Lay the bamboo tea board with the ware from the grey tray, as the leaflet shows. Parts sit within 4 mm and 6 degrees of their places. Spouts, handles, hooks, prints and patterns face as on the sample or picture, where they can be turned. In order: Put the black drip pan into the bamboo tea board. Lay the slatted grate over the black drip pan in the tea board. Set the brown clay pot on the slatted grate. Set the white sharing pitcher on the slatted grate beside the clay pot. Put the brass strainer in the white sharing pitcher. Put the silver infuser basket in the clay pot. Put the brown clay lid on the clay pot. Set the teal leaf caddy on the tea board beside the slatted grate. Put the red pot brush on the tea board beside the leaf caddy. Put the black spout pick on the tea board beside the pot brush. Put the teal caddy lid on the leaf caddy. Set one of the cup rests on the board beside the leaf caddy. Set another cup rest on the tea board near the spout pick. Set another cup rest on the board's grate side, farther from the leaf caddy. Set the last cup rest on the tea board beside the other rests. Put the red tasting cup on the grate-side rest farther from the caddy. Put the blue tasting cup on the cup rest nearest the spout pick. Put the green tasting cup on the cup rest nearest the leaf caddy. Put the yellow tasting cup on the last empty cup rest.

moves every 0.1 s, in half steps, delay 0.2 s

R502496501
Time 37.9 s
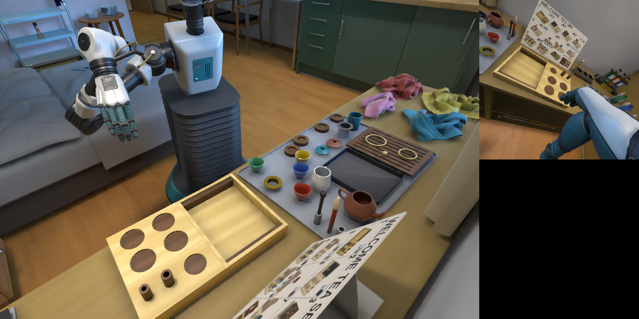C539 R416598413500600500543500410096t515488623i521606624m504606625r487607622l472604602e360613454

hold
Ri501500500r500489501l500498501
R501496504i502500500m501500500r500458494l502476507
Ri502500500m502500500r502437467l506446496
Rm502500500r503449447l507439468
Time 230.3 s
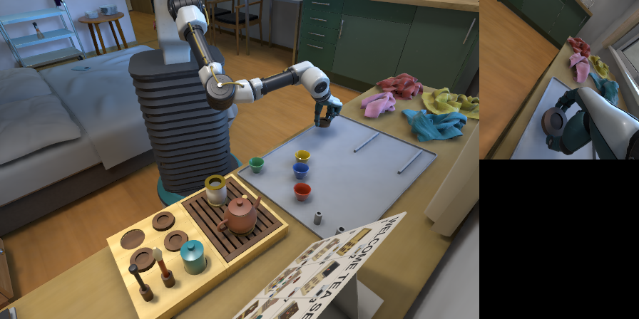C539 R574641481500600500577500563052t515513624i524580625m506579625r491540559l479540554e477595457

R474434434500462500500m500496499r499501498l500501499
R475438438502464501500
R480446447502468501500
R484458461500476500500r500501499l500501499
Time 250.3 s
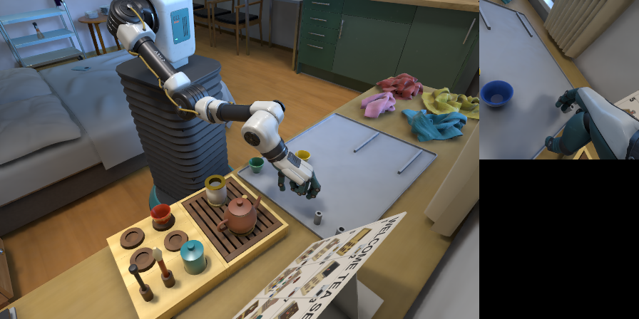C539 R534639390500600500595500469059t515510624i524584625m506584625r490540566l478539560e454599450

B478513526
hold
hold
hold
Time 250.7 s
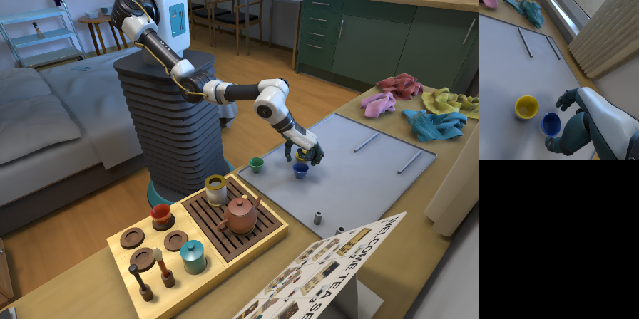C539 R541638418501600499598499479059t515510624i524584625m506584625r490540566l478539560e457598470

hold
hold
hold
hold
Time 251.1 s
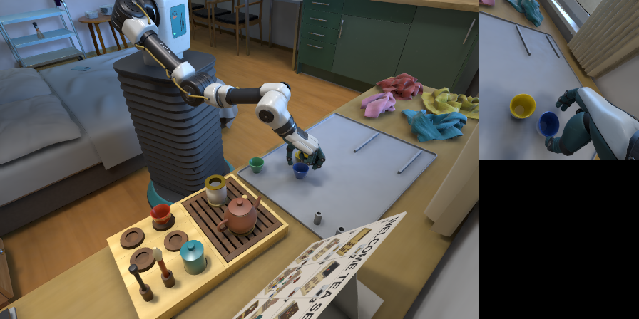C539 R542640415500600500598500479059t515510624i524584625m506584625r490540566l478539560e457598469

hold
hold
hold
hold
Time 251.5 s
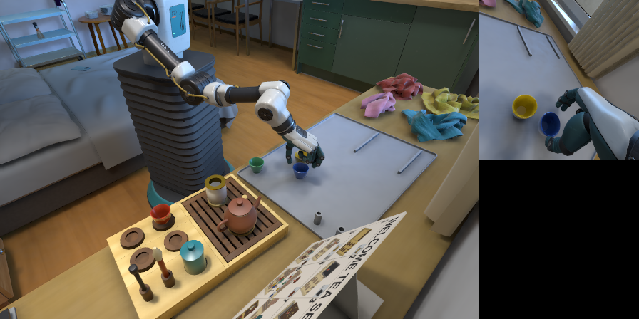C539 R542639416500600500598500479059t515510624i524584625m506584625r490540566l478539560e456598470

R497506505
R497516505
R499526502
R501526502
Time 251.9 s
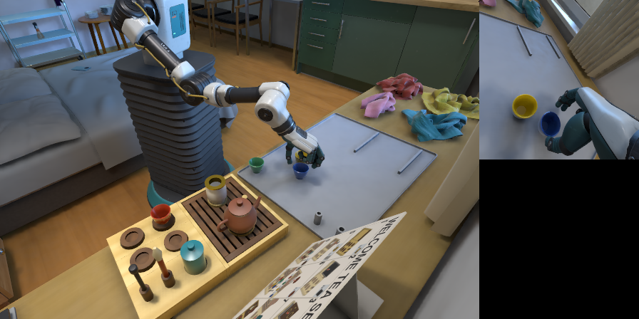C539 R541640416500600500598499479059t515510624i524584625m506584625r490540566l478539560e456598470

R499524502
R499516502
R499506502
hold
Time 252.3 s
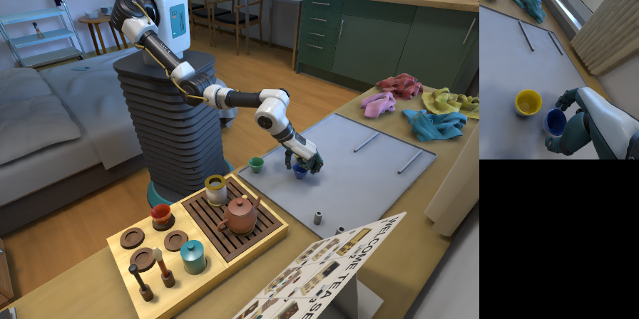C539 R541646416500600500598500479059t515510624i524584625m506584625r490540566l478539560e456599470

hold
Rt500506500i500495500m500495500
hold
Ri500495500m500495500
Rt499504500i500495500m500495500
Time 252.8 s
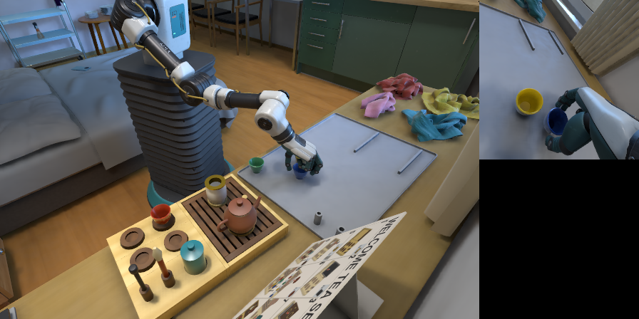C539 R541647416500600500598500479054t516512624i524582625m506582625r490540566l478539560e456599470

Rt499504500i500495500m500495500
Ri500495500m500495500
Rt500499500i500495500m500499500
Rt500502500i499499500m500499499
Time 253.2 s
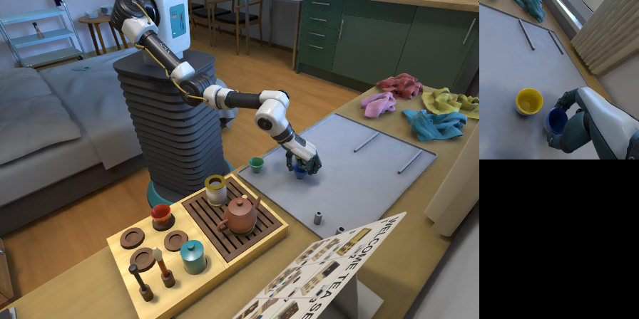C539 R541647416500600500598500479045t515516624i524576625m506576626r490540566l478539560e456599470

Rt501508499i499498500m500497499r500501499l501500498
Rt501514498i499497499m500495498r500500497
R499484502t501512498m500495499l501500497
R498466501t501512499i500494499m500493499r500500497
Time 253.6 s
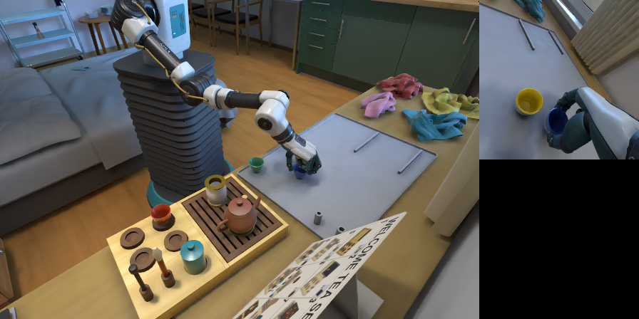C539 R541647416500600500598500479043t515517624i524575626m506575625r490540565l479539559e456599470

R488438495500502500500r500500497l501500497
R473414484500504500500r500500497
R454408469500506500500r500500497l501501498
R436414455501510502500t500512498r500501497l500500498
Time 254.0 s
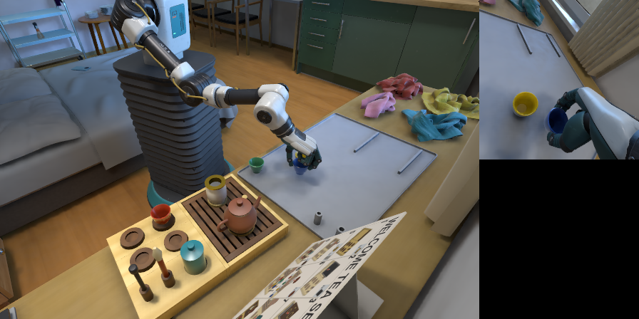C539 R540639415501600500598499478042t515518625i524574625m507575625r490540561l479539556e456599470

R422430446501512502500
R414442442500512500500r500501498l500500498
R411452437500512500500
R408458433500512500500
